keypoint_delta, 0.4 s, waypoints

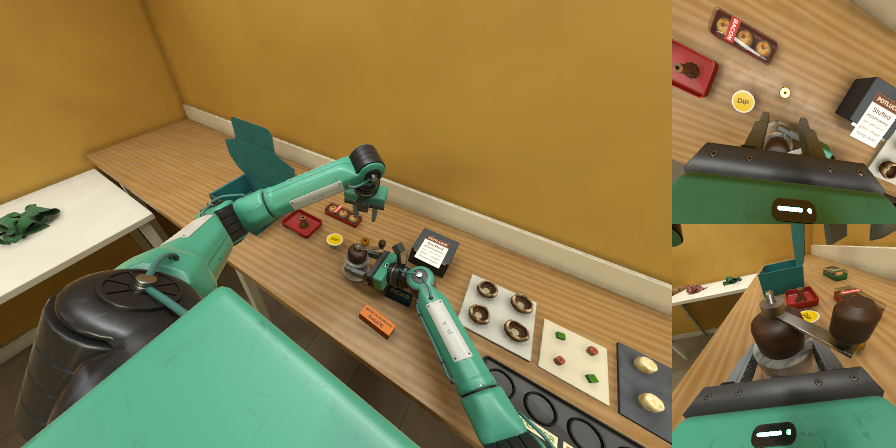R 60 631 480, -79 25 56, 57 0 82, 73. L 88 518 563, 8 97 21, 95 -1 -31, 42. Base. Head 37 44. Camera 689, 0 70 71, 100 0 0

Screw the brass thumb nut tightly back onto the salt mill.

R500499500505499506495498493 L522578558485507474479506433 B500500500
